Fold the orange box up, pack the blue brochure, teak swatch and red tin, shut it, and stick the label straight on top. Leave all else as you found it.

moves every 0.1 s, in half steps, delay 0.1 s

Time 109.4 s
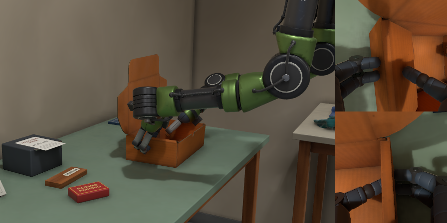C513 R505611637439575525539500592004t500489627i512511629m488511629e623539614 L491603582481583552551464578031t500525630i512477630m488477631e571539515

L471534514470472548500m500501500
L475526513475474543500t500498500i500501501
L478518509482480534500
L485510506488486523500t500498500
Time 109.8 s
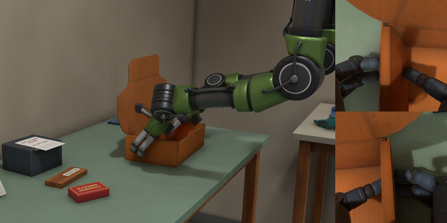C513 R505611637439575525539500592004t500489627i512511629m488511629e623539614 L486608584454583532544491589031t500525630i512477630m488477631e577539513

hold
hold
L498502501499500503500
Li500502499m500502500
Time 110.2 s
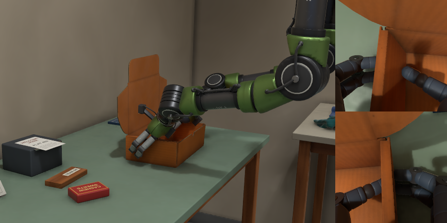C513 R505611637439575525539500592004t500489627i512511629m488511629e623539614 L484609584444579524539500592029t500524630i512477631m488477631e579539512

hold
Lt500496498i500504498m500503499
L497502499t500488494i500509496m500508497
L495502498499500498500t500482489i500514494m500513494
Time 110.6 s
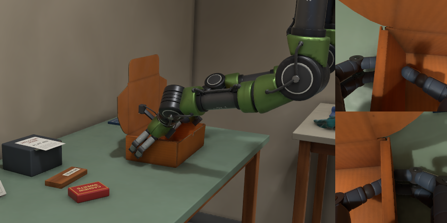C513 R505611637439575525539500592004t500489627i512511629m488511629e623539614 L484610584444579524540500592028t500523629i512478631m488478631e579539512

L496504495498500496500t500482488i500515493m500514493
L496504495t500487492i500515493m500515493
L497504493498500496500t500488494i500514494m500514494
L497502493498500496500
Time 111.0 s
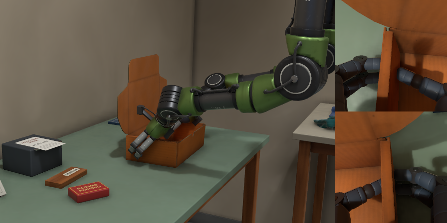C513 R505611637439575525539500592004t500489627i512511629m488511629e623539614 L483610583445580524539500592013t500514625i512483628m488484628e578539513

L498502494504504494500t500488495i500513495
L498498496509508496500m500511495
L501496497515512496500t500492498i500509497m500509497
L500494500515512496500t500495500i500507498m500507498
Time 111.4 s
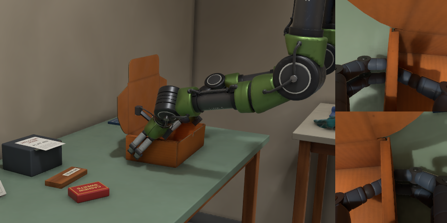C513 R505611637439575525539500592004t500489627i512511629m488511629e623539614 L483610582447580527541497591005t500510624i512488628m488488628e577539513

L500494500512510497500t500495499i500507498
Lm500507497
Lt500493496i500508496m500508496
L499498503t500494496i500507496m500507496
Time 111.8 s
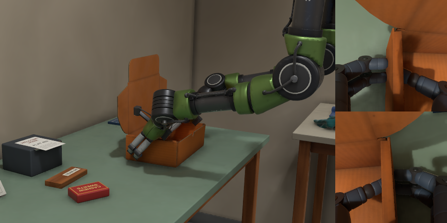C513 R505611637439575525539500592004t500489627i512511629m488511629e623539614 L483610582450579534546491588006t500511627i512488629m488488629e577539513

Lt500492495i500508495m500508495
Lt500490493i500510494m500510494
Lt500489492i500511493m500511493
Li500511494
Lt500487493i500513494m500513493
hold
L501500502498496505500t500490495i500511495m500511494
L501506502493488518500t500491495i500510495m500510494
L501512502491486524500t500493496i500509495m500509495
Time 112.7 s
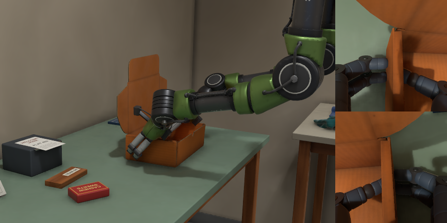C513 R505611637439575525539500592004t500489627i512511629m488511629e623539614 L483609582449579534545491589005t500510627i512488630m488488629e577539513

L501516502493488518500t500494497i500508496m500508496
L503520501496494511500t500495498i500507496
L503526501m500507497
L503528501t500496499
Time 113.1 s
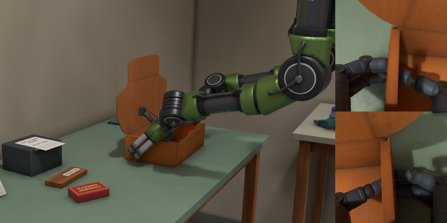C513 R505611637439575526539500592005t500489627i512511630m488511629e622539614 L482610582439574527540499592004t500510627i512489630m488488628e580539512

L503530501i500506497
L503530501t500494497i500506498m500505499
hold
hold
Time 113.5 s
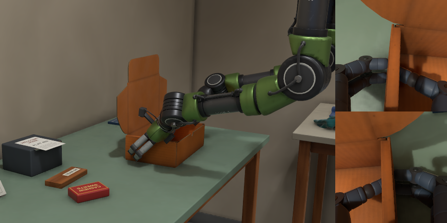C513 R505611637439575526539500592005t500489627i512511630m488511629e622539614 L482611582439574526540500592004t500510627i512489629m488489628e579539512

Li500505498
Lt500495497
hold
hold
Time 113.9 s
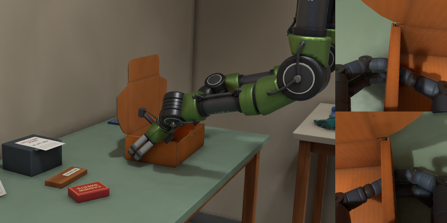C513 R505611637439575526539500592005t500489627i512511630m488511629e622539614 L482611582439575526540500592004t500510627i512488629m488488629e579539512

R504508500t500503498i500497499m500497499 L502516499t500497499i500503499m500503499
R506502499t500501500i500499500m500499500 L502506499t500500501i500501500m500501500
R506496499t500499500i500501500m500501500 L502498499t500502500i500499500m500499500
R506488499501502502500t500498500i500503500m500503500 L503488501t500503500i500497500m500497500
R506478498t500497500i500504500m500504500 L503478501t500504499i500496500m500496500
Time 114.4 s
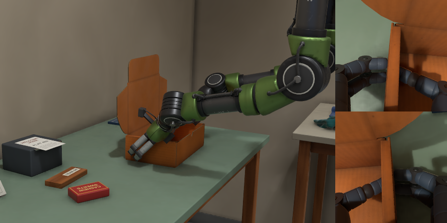C513 R506611637439575526539500592006t500488628i512511630m488511630e623540613 L482611582440576526540500592006t500511628i512488629m488488629e579540512

R504462498t500492500i500509500m500509500 L503462501t500509500i500491500m500491500
R504432498501498502500t500481500i500517500m500517500 L504432498t500518501i500484501m500484501
R503404503500492500500t500476510i500523509m500523509 L504400498497500499500t500524512i500477512m500477512
R505392517500468496500t500472517i500523515m500523515 L510372493484504489500t500518511i500481511
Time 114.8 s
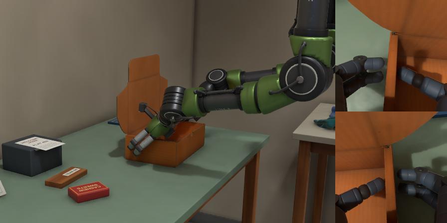C513 R506605637439575526539500592023t500480628i512519630m488519630e626539613 L482606583439575526540500592023t500520628i512480629m488480629e582539511

R509398537501440491500t500474515i500523514m500523514 L520356485469508478500
R515420561507420497500t500473509i500527509m500527509 L534352472453512472500t500505504
R521440580516410506500t500476503i500524504m500524504 L540356461445512467500t500503502
R526458591525408513500 L520362456438512468500m500499500
